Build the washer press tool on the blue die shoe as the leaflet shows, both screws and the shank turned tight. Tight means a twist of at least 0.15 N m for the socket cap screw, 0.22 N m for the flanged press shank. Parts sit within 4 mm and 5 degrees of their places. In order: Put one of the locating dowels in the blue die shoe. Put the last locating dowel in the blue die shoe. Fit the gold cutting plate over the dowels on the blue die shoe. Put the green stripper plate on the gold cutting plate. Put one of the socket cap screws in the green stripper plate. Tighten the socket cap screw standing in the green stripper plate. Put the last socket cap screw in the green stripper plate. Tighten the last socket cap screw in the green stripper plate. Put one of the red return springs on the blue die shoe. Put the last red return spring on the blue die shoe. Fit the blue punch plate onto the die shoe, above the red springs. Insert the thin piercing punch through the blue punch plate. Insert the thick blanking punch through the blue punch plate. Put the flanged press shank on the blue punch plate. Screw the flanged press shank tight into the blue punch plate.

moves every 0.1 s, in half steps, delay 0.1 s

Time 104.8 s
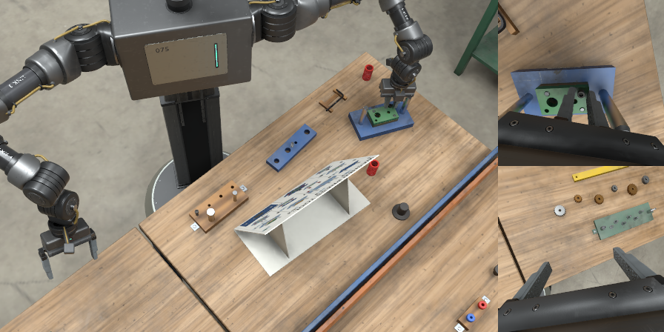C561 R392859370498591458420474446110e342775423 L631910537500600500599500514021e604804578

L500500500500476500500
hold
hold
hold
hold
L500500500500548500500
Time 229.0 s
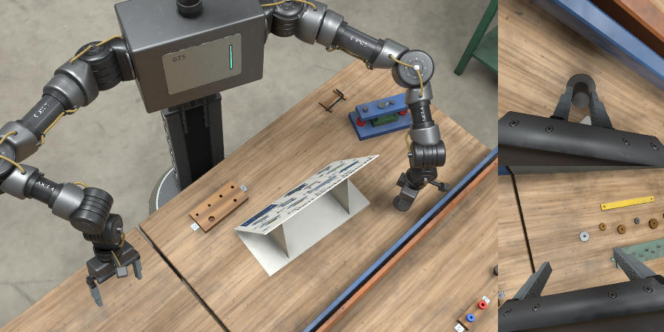C561 R425859355505591459430474434110e366775399 L632909448500600500453500412029e617805494

L489448596500464500500e533464606
L491456597500462500500e525474607
L491460597501462502500
L490460600501462502500
L489460601500464500500
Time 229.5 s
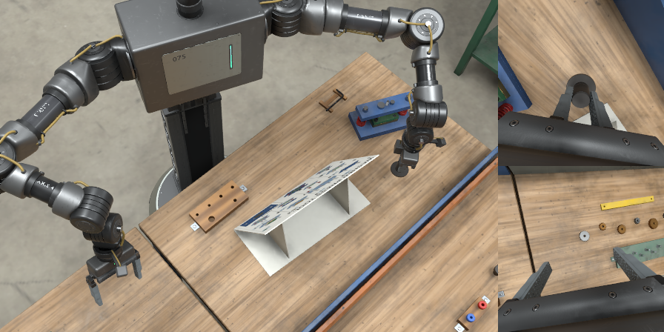C561 R425859355505591459430474434110e366776399 L630897473501600500484500401029e625796522

L489464601500464500500
L490466603501462502500
L490468600501464502500
L490472600500464500500
L490472600500464500500
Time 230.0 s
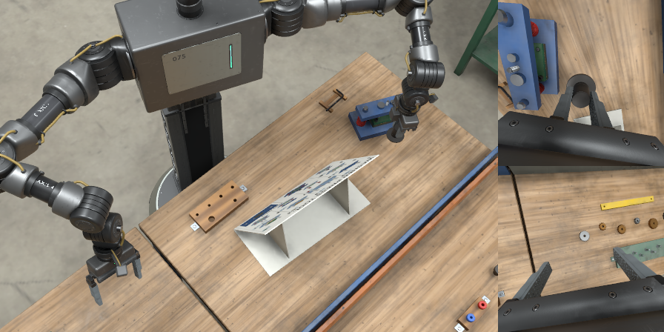C561 R425859355505591458430474434110e366775399 L627888500500600500518500402029e623794552

L490474603500464500500
L489478598500468500500
L490482593501472502500e458488586
L493492575501482502500e470482560
L496500551e476480539
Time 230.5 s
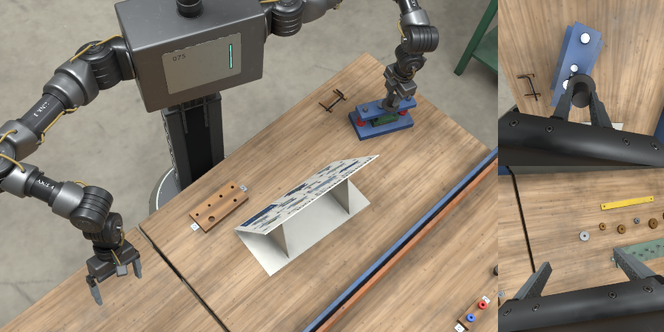C561 R425859355505591458430474434110e366775399 L625883526500600500545500411029e612793578

L498502525500498500500e487486519
Le495494507
hold
hold
hold
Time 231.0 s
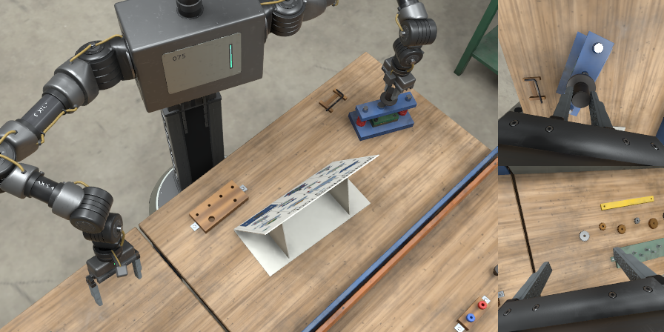C561 R425859355505591458430474434110e366775399 L625883530500600500547500412029e609790583

hold
hold
L499498498
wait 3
L500498500
L500500500
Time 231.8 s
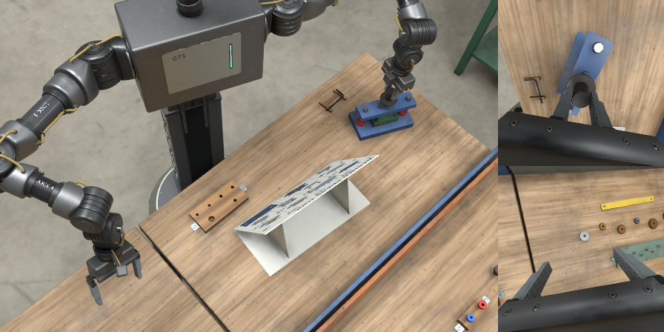C561 R425859355505591458430474434110e366775399 L624883530500600500547500412029e609790583

L500504500
L500508500
L500508500
L500508500
L499510498
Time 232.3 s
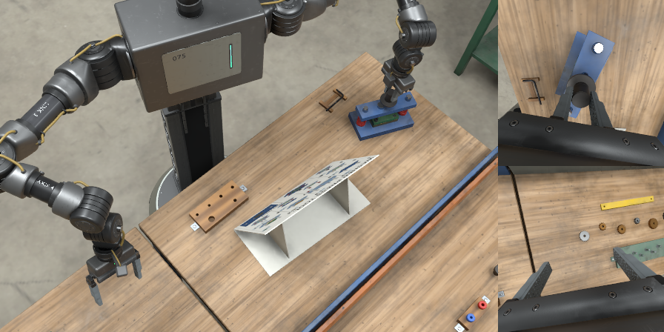C561 R425859355505591458430474434110e366775399 L625886530500600500547500412029e609790583

L497510500
L498504501
L500498500
hold
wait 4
L500496500500546500500
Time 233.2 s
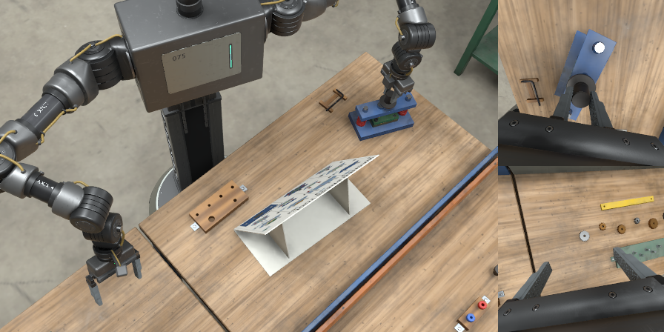C561 R425859355505591458430474434110e366775399 L625887530500600500547500412029e610790582

L500496500500592500500
L500496500500614500500
L502496499500614500500e502500499
L500496497500616500500
L500496497500614500500
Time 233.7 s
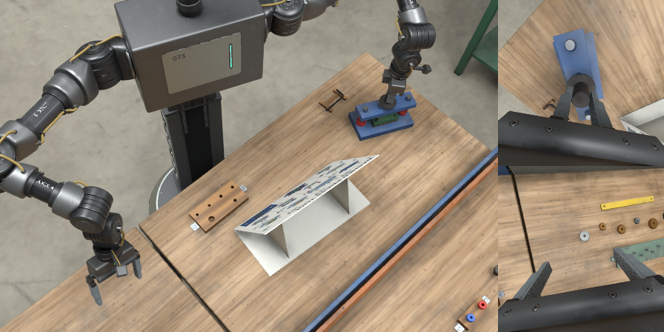C561 R425859355505591458430474434110e366775399 L625887530500600500475500403029e610789581

L499496498500616500500e502498499
L499496498500616500500
L499496498500614500500
L499496498500616500500e500498503
L499496498500616500500
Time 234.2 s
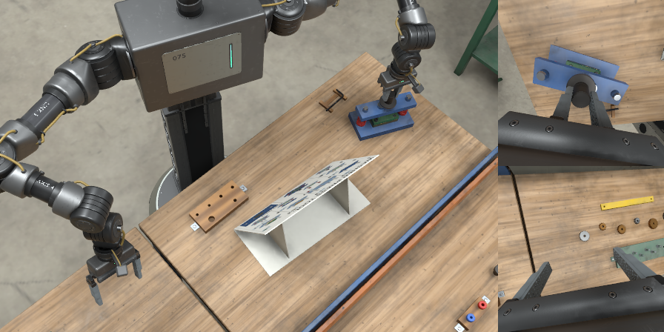C561 R425859355505591458430474434110e366775399 L625887530500600501404500473029e611788581

L499496498500616500500
L499496498500614500500
L499498498500606500510e500500503
L499498498500568500500
L497500500500518500500
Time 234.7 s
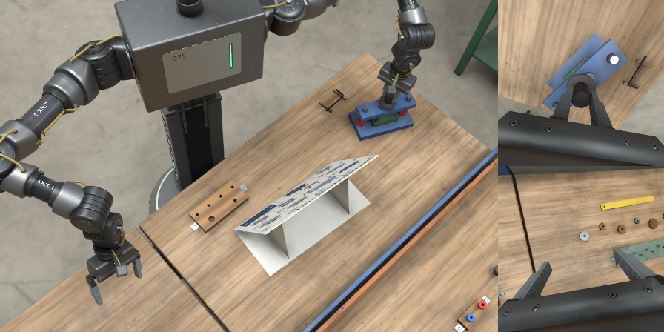C561 R425859355505591458430474434110e366775399 L625887530500600500427500568033e611788581

L498500501500456500500
L500500503500410500500
L501500502500388500500
L501500502500386500500e500508500
L500500500500386500500
